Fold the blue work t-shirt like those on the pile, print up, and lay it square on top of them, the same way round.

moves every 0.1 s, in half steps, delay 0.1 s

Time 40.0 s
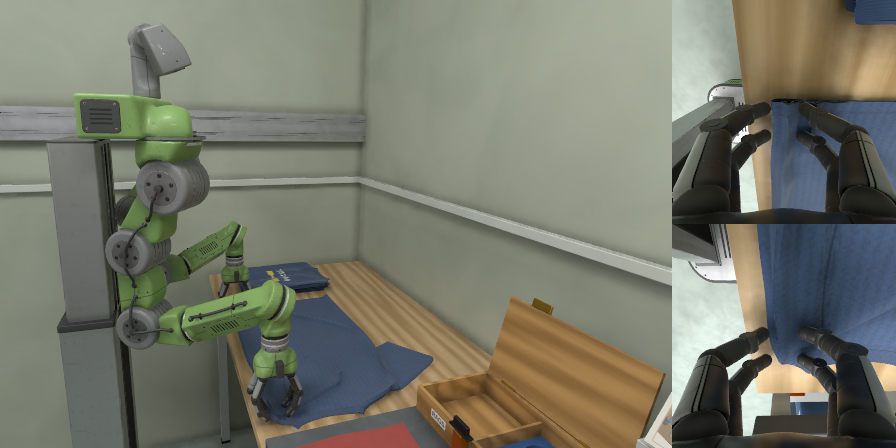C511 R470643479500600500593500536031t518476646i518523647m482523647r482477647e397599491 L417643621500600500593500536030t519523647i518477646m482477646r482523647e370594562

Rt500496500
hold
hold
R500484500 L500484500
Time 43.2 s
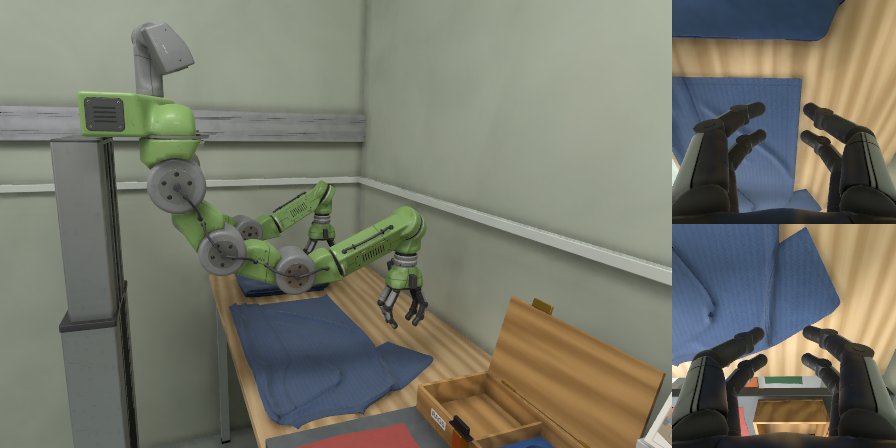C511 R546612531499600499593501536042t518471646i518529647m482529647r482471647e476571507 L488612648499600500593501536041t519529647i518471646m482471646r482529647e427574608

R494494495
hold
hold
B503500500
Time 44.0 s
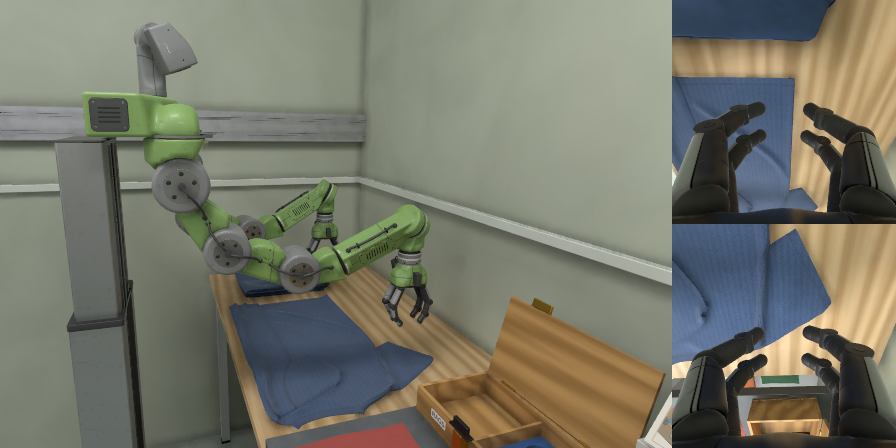C511 R551611533501600500593499536042t518471646i518529647m482529647r482471647e480572509 L493611649501600500593499536041t519529647i518471646m482471646r482529647e431574609

B515500500
hold
R482488493
hold
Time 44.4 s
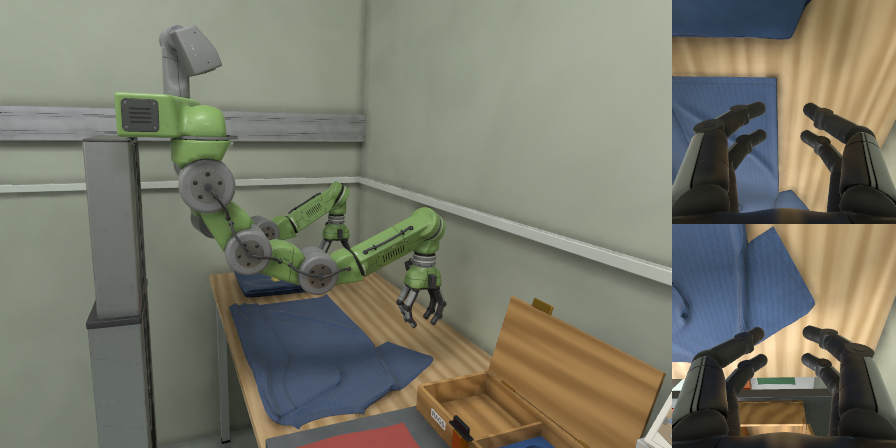C511 R558612535500600500593500536042t518471646i518529647m482529647r482471647e486572511 L500612652500600500593500536041t519529647i518471646m482471646r482529647e437575612

hold
hold
hold
hold
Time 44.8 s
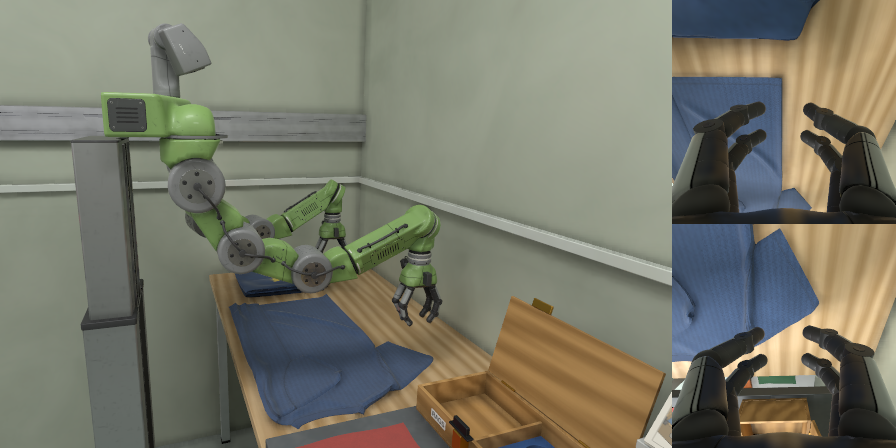C511 R556611535500600500593500536042t518471646i518529647m482529647r482471647e486572511 L498611651500600500593500536041t519529647i518471646m482471646r482529647e437574612

hold
hold
hold
R502516506t500501500i500499500m500499500r500501500 L496518498
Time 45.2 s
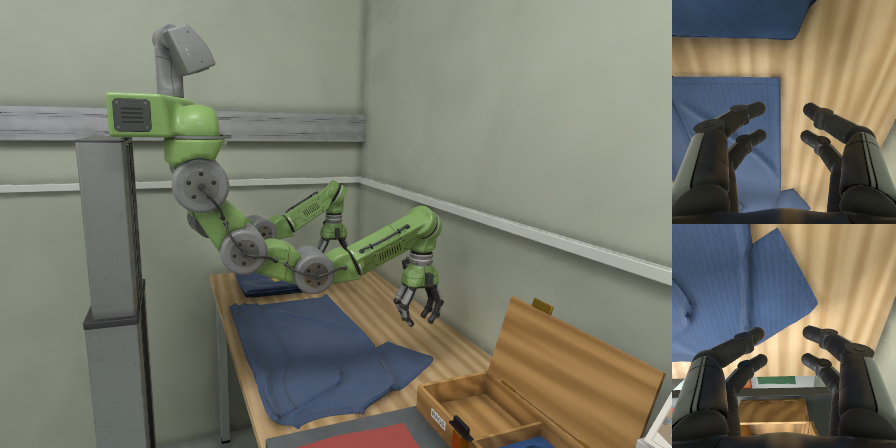C511 R556611535500600500593500536042t518471646i518529647m482529647r482471647e486572511 L499611651500600500593500536041t519529647i518471646m482471646r482529647e437574612

R509538513t500502500i500498500m500498500r500502500 L497538500e494516495
R513550518t500504499i500494498m500493498r500507498 L496550498
R512546516t500502500i500498500m500498500r500502500 L494548499
R509544516t500503500i500495499m500495499r500505499 L492544499
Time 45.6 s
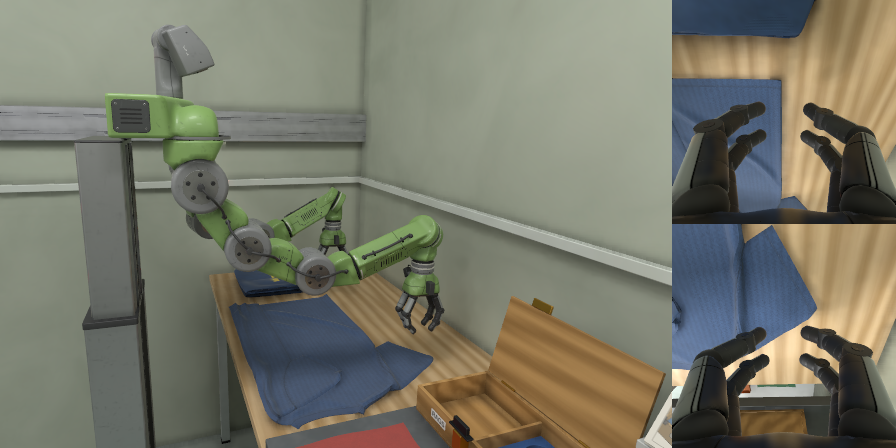C511 R559619538500600500593500536036t518474646i518526646m482525646r482475646e487573512 L498619651500600500593500536041t519529647i518471646m482471646r482529647e436577611

R508544514t500506499i500491498m500491498r500509498 L490544497
R508544514t500501500i500499500m500499500r500502500 L490546497
R509546513i500502501m500502501r500498501 L493546498
R511546515t500498501 L493546498
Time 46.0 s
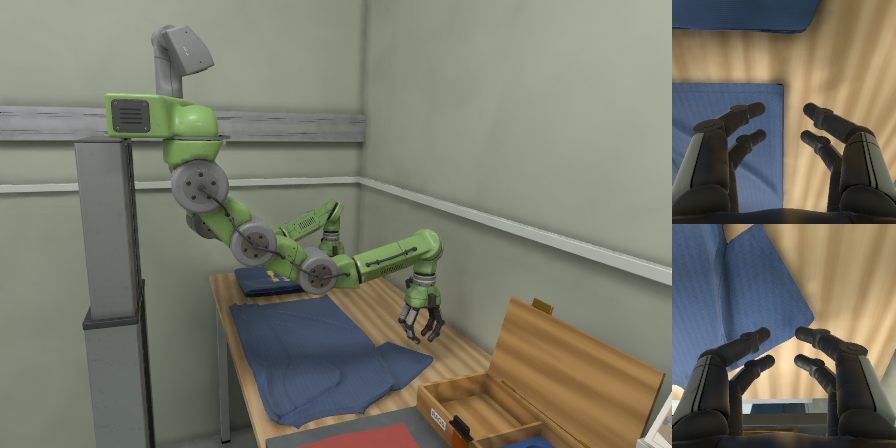C511 R561629541500600500593500536028t518477646i518521645m482521645r482480646e489574514 L497629651500600500593500536041t519529647i518471646m482471646r482529647e434582610

R511546515r500499501 L493546498
R509544516t500503499i500495499m500495499r500505499 L492546499
R508542514t500501500i500499500m500500501r500499500 L492542499502498499500
R504526509m500501500r500499500 L494526499
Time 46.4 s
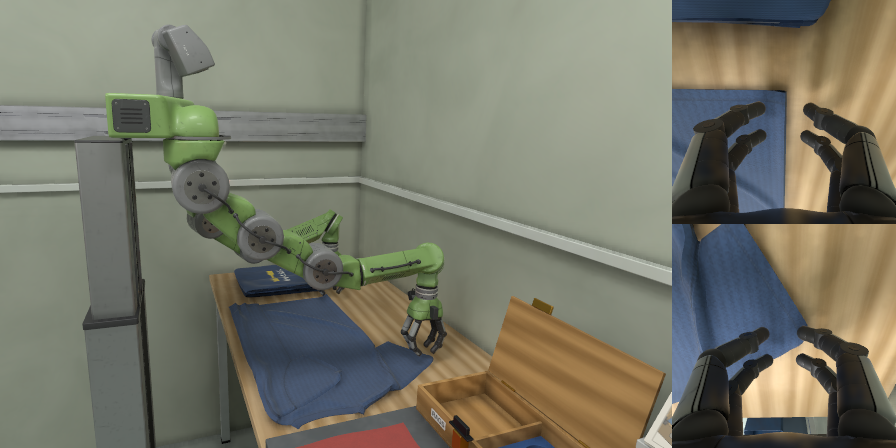C511 R563639544500600500593501535028t518477646i518521646m482521646r482480646e491571516 L496639651500600500593500536041t519529647i518471646m482471646r482529647e432586609

Ri500502501
Rm500501500
hold
R498498497
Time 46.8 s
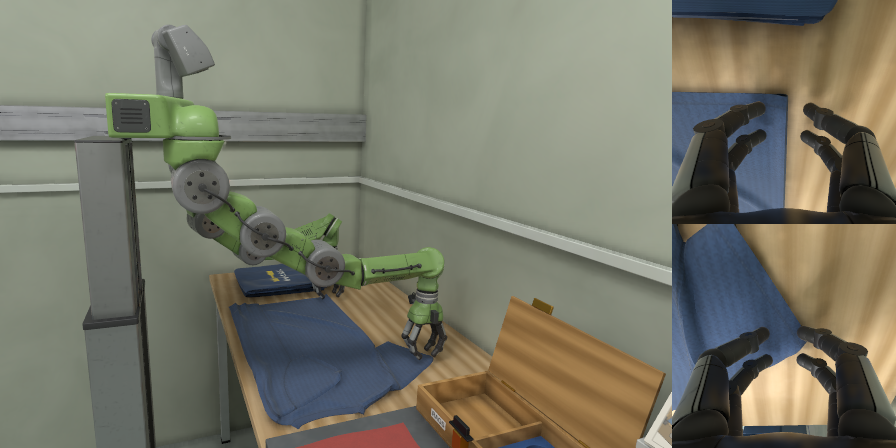C511 R564641545500600500593500536030t518477646i518523647m482523646r482478646e492570517 L496641651500600501593500536041t519529647i518471646m482471646r482529647e431588608

hold
hold
L498498497
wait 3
R496502498 L497502500
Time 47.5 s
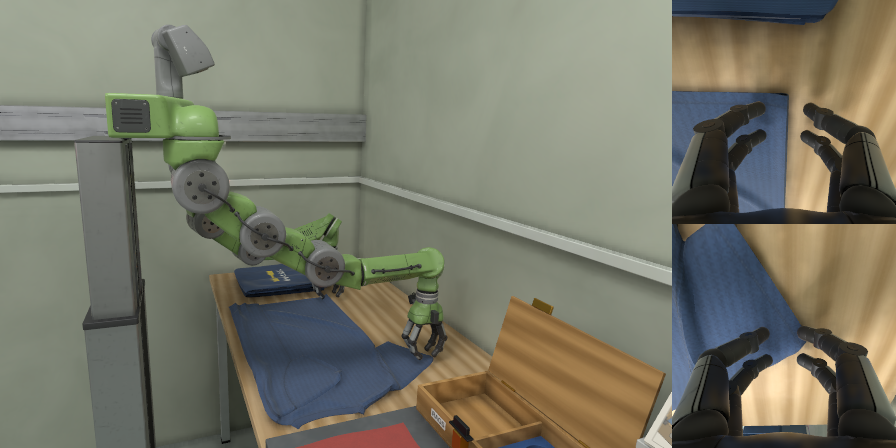C511 R564641545500600500593500536030t518477646i518523647m482523647r482478646e492570517 L495641651500600501593500536041t519529647i518471646m482471646r482529647e431588608

R496508498 L498508501
R496510498 L500510500
R496508498 L499508498
R495508496 L499508498
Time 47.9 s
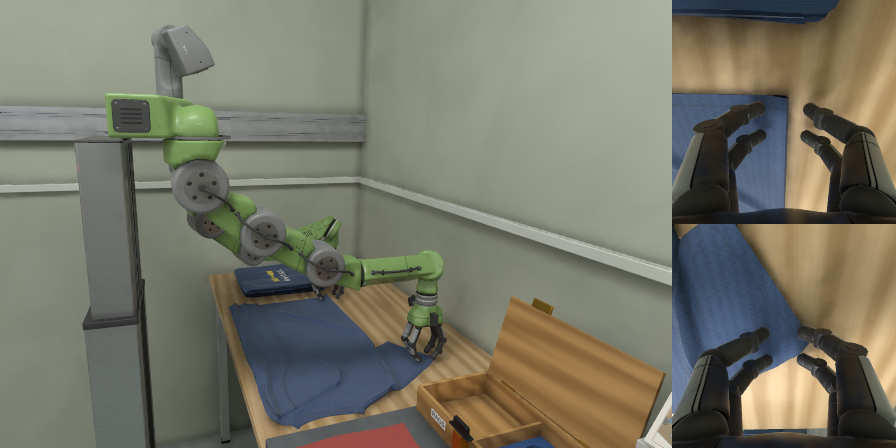C511 R564643545500600500593500536030t518477646i518523647m482523647r482478646e492570517 L496643651500600501593500536041t519529647i518471646m482471646r482529647e431588608

R495508496 L499510498
R495508496 L500510500
R496508498 L500508500
hold
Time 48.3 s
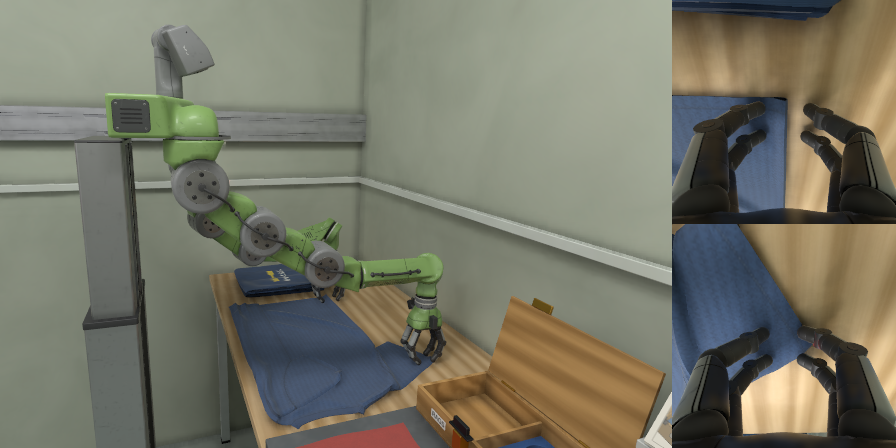C511 R563645545500600500593500536030t518477646i518523647m482523647r482478646e492570516 L496645651500600501593500536042t519529647i518471646m482471646r482529647e431588608

Rr500499500
hold
hold
R493504498t500502499i500497499m500496499r500503499 L494504499t500499500i500501500m500501500r500498499
Rt500509497i500487496m500487496r500512496 L492504496t500494499i500508499m500508499r500491498
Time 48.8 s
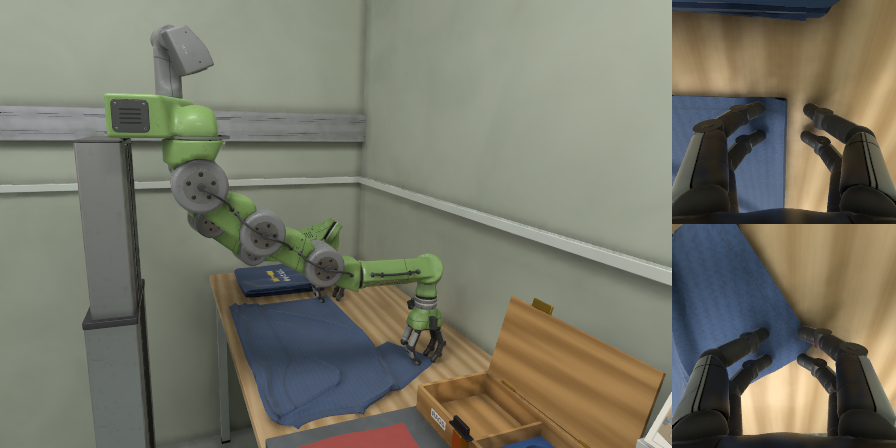C511 R564645545501600500593499536030t518477646i518523646m482523647r482478646e492570516 L496645651500600501593500536042t519529647i518471646m482470646r482529647e431588608

R492504496t500517494i500476490m500476490r500524491 L489502495t500498500i500501500m500501500r500498500
R492502496t500523490i500467484m500468484r500532484 L490502497t500496500i500503501m500503501r500496501
R493498498t500519492m500475487r500525487 L490502497t500497500i500503501m500503501
R494496499t500514494i500483492m500481491r500519491 L490502497t500496500i500503501m500503501r500495500
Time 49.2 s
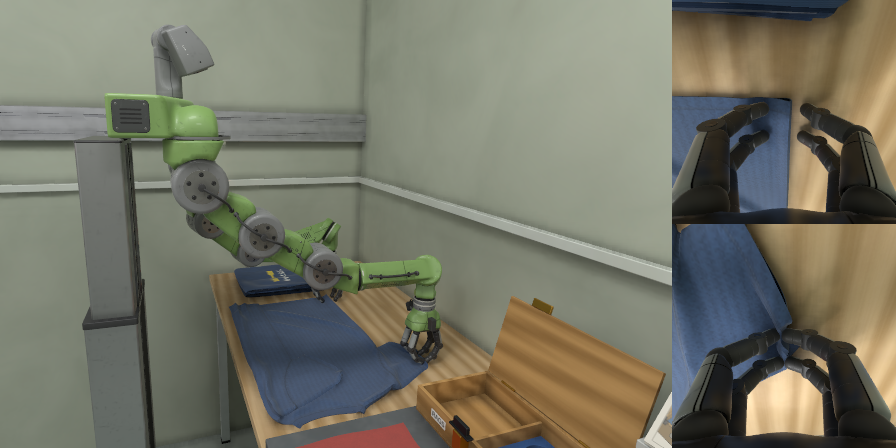C511 R562646544500600500593500536000t518489642i518505640m482508641r482492641e491571516 L495645651500600501593500536032t519524646i518476646m482475646r482524647e430589608

R494498499t500513495i500484493m500482492r500518492 L490504497t500496501i500504501m500504501
R493500498t500514494i500483492m500481491r500520491 L490504497t500496499i500506499m500506499r500492498
Lt500487496i500518494m500518494r500481493
R495500496t500516492i500479489m500477488r500523488 L493504498t500496500i500503501m500503501r500497501
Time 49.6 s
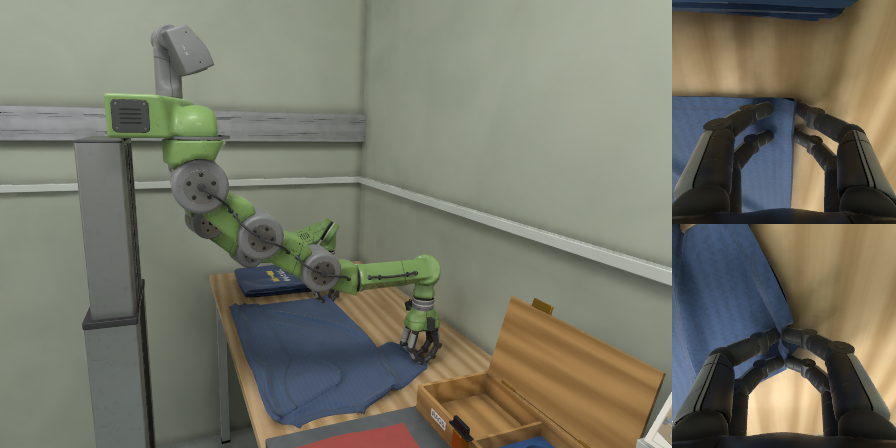C511 R562646544500600500593500536000t518490644i518506642m482508643r482492643e490573516 L493645650500600501593500536020t519518646i518483645m482482645r482517646e429589607

Rt500517492i500478488m500476487r500524487 L493502498t500502501i500498501m500498501r500502501
R495500496t500518491i500477487m500474486r500525486 L493498498t500493498i500510497m500510497r500490497
R493500498t500519490i500475486m500473484r500527484 L492500496t500481491i500525487m500525487r500473486
Rt500520490 Lt500477488i500530483m500530483r500469482
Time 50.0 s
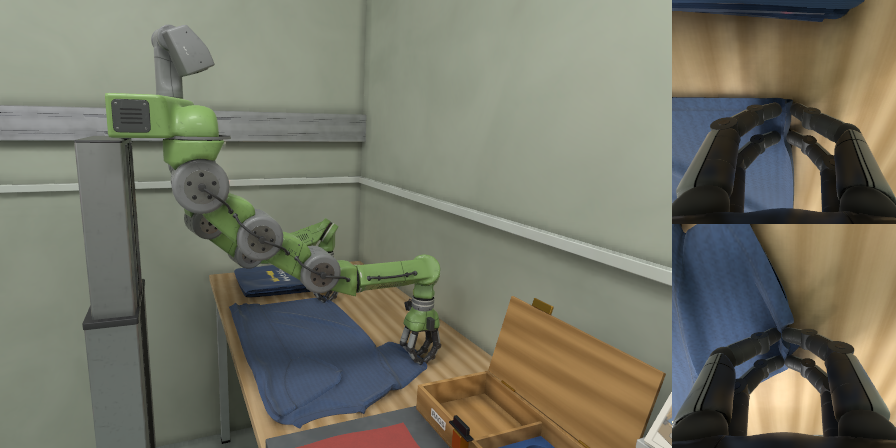C511 R561646544500600500593500536000t518490644i518506642m482508643r482493643e490573515 L492646650500600501593500536001t519510644i518493643m482492643r482508644e428590607

Rm500472483 Lt500482491i500523487m500525486r500473485
Rt500520489i500474485 Lm500525486
Rt500520489r500528484 Lt500481490i500525485m500527484r500472483
R496500498r500528483 L496500498t500480489i500526484r500472482
Lm500528483r500471482
Rt500521489
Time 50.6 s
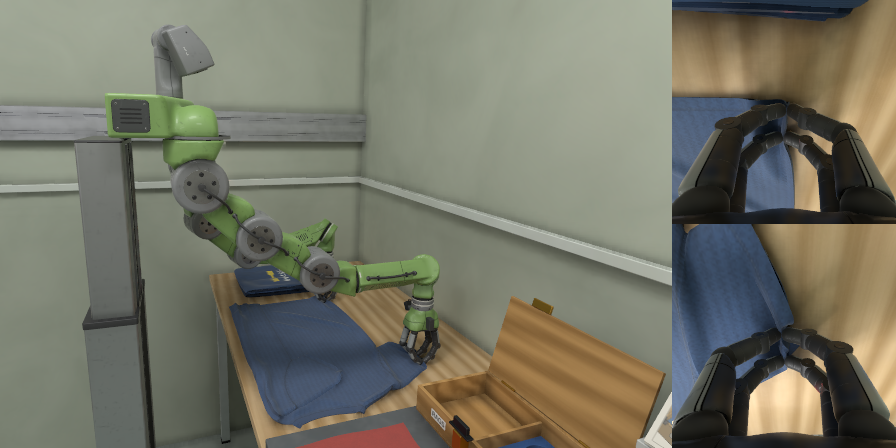C511 R561645544500600500593500536000t518490644i518506643m482508643r482493643e489574515 L492646650500600501593500536000t519509644i518494643m482492643r482507644e428590606

hold
hold
Ri500473484m500471483
Rr500528483
hold
Rr500529483
hold
hold
Rt500521488r500529482
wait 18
R493476498 L497488500
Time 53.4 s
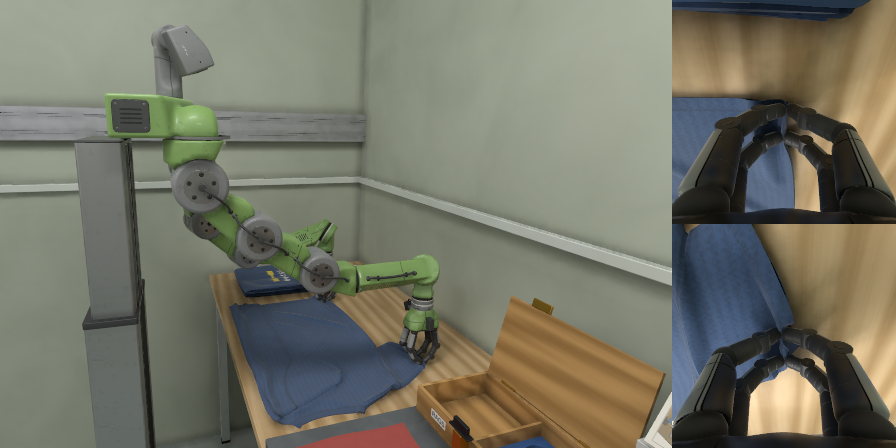C511 R561645544500600500593500536000t518491645i518506643m482508644r482493644e489574515 L492646650500600501593500536000t519509644i518494643m482492643r482507644e428590606

R490450497502500499500 L496478498500500497500
R486436495502500496500 L495474496
R481436491 L491476494500500497500
R475438489500500497500 L489474495
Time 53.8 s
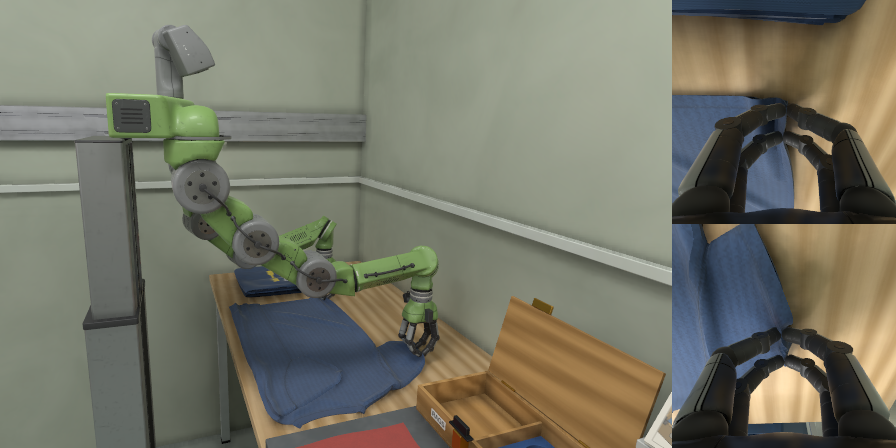C511 R560638544502600501593498536000t518490645i518506643m482508644r482493644e486577514 L491643649501600501593499536000t519509644i518494643m482492643r482507644e427590606

R472440488 L486476495500500497500
R465444486 L486478495500500497500
R459444485502500499500 L484478495500500497500
R454448481500500497500 L482480493
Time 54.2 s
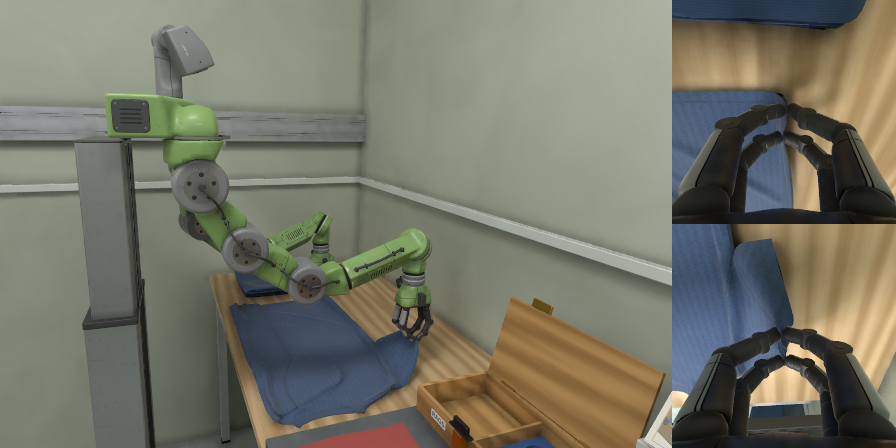C511 R554626541503600501593496536000t518490645i518506643m482508644r482493644e482580512 L489638649504600501593496536000t519509644i518494642m482492643r482507644e424590605

R449452481 L480482493502500499500
R446456480500500500500 L479482491502500499500
R442460478500500500500 L477484492500500497500
R438466476500500500500 L476486490500500497500
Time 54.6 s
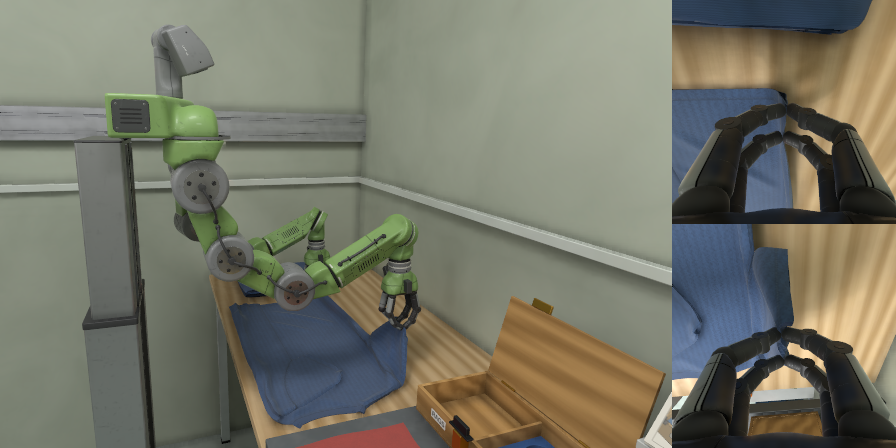C511 R544616538506600502593494536000t518490645i518506643m482508644r482493644e474583509 L486634647505600502593495536000t519509644i518494642m482492643r482507644e421591603

R435470476499500498500 L474486492
R431474474 L473488490500500497500
R430478472502500499500e427468471 L473492490e488504494
R428484473502500499500 L472494488500500497500
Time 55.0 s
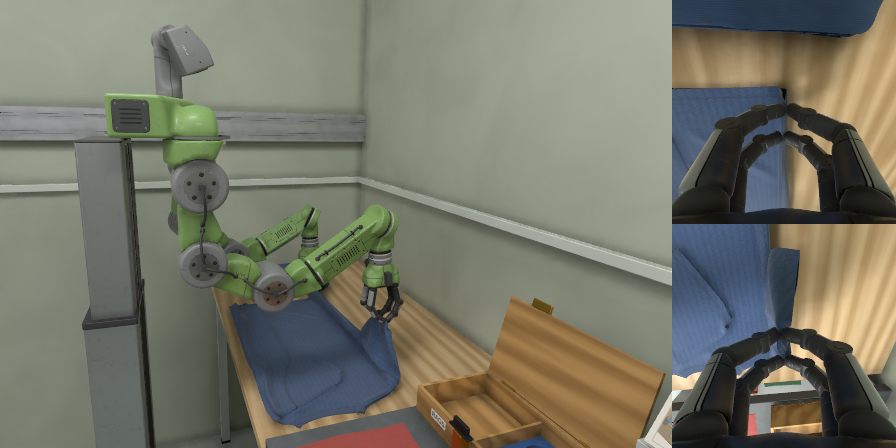C511 R531610533508600502593492536000t518490645i518505643m482508644r482493644e462581505 L481631646507600503593492536000t519509644i518494642m482492643r482507644e417591600

R428488473 L473494490
R427496471500500500500 L472498488502500499500
R434498474500500500500 L476498490502500499500
R457500482 L482500493
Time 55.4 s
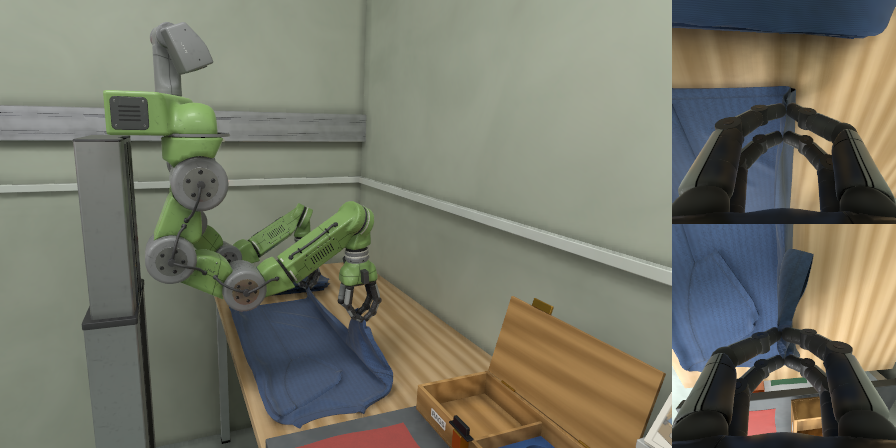C511 R517608527509600504593490536000t518490645i518505643m482508644r482493644e447579499 L475630644509600503593491536000t519509644i518494642m482492643r482507644e412593597

R482500493
Re486472495
R500502500
hold
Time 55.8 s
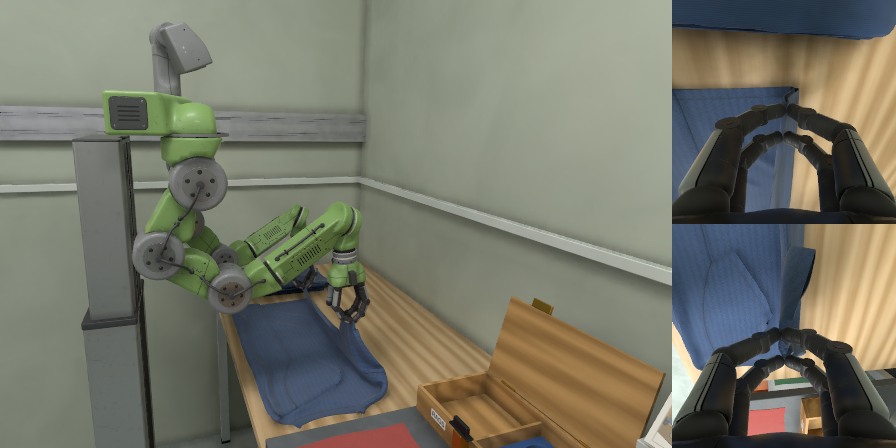C511 R511608525509600504593490535000t518490645i518505643m482508644r482493644e442579497 L473630643509600504593490536000t519509644i518494642m482492643r482507644e410593596

hold
hold
R495498496
hold
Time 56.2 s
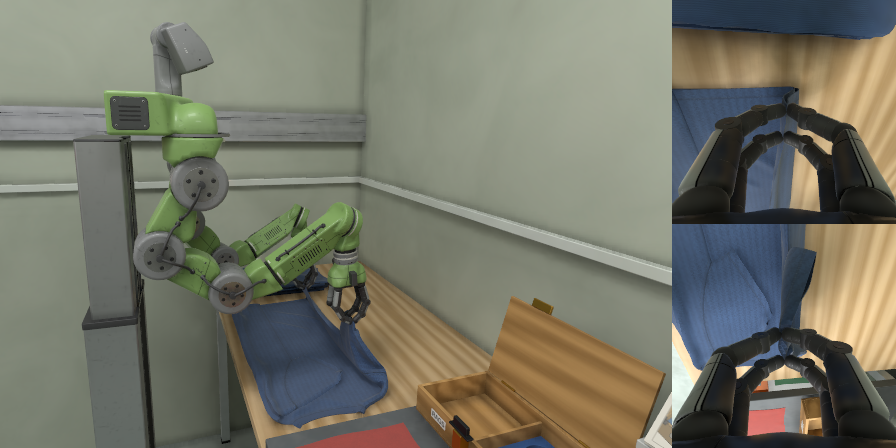C511 R511608525509600503593490535000t518491645i518505643m482508644r482493644e442579497 L473631643509600503593490536000t519509644i518494642m482492643r482507644e410593596

hold
hold
hold
hold
hold
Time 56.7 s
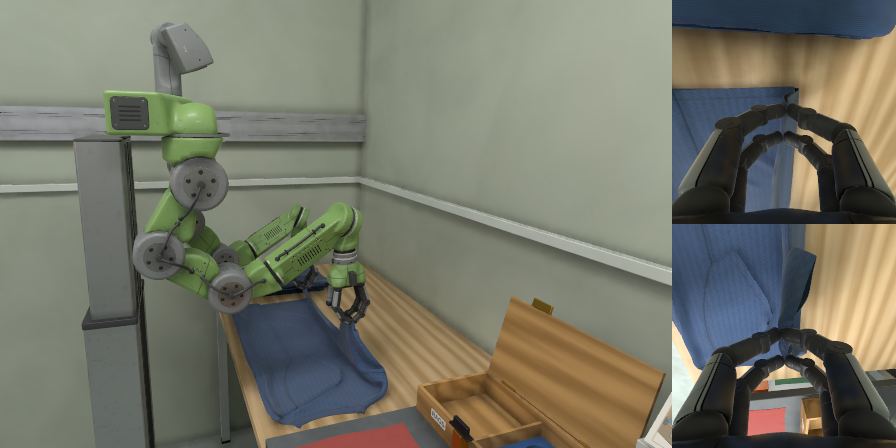C511 R511608525509600503593491535000t518491645i518505643m482508644r482493644e441579497 L473631643509600503593490536000t519509644i518494642m482492643r482507644e410593596

hold
hold
hold
hold
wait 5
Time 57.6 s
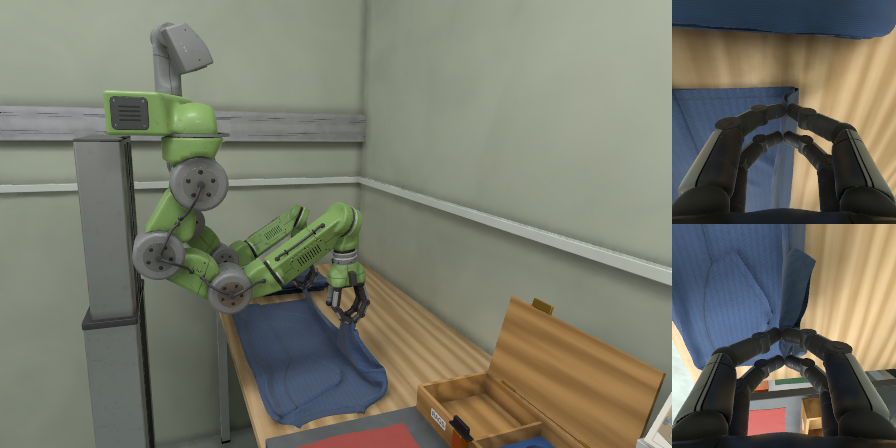C511 R511608525509600503593491535000t518491645i518505643m482508644r482493644e441579497 L473631643509600503593490536000t519509644i518494642m482492643r482507644e410593596

hold
hold
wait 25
R470504490500500497500 L489500495500500497500
R442510478e439508478 L479502491
